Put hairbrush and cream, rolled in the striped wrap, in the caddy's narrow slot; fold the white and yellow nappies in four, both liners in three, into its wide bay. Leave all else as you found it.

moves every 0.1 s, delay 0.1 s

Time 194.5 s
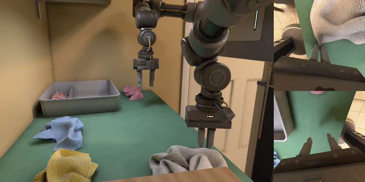C513 R507548474500600500586500551051e503453529 L544573375500600500400500510010e535472323

hold
L500503500500500500495
L500502500500500500495
hold
hold
L500503500
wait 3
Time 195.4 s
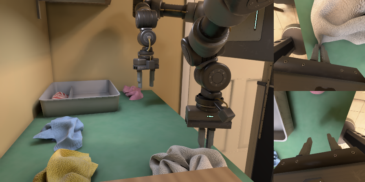C513 R507548474500600500586500551051e503453529 L544573375500600500400500510008e535473323

hold
L500500500
hold
L500499500
hold
L501498500
hold
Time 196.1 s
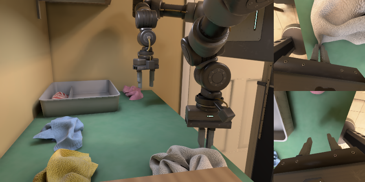C513 R506548474500600500586500551051e503453529 L544573375500600500400500510008e535472323

hold
hold
L498494503
L496486506
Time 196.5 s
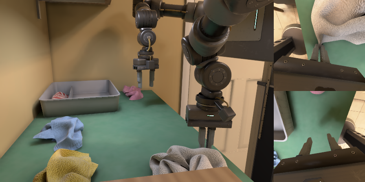C513 R506548474500600500586500551051e503453529 L544573375500600500400500510008e535472323

L494477510
L492471513
L491469517500501500500
L490472520500503500500
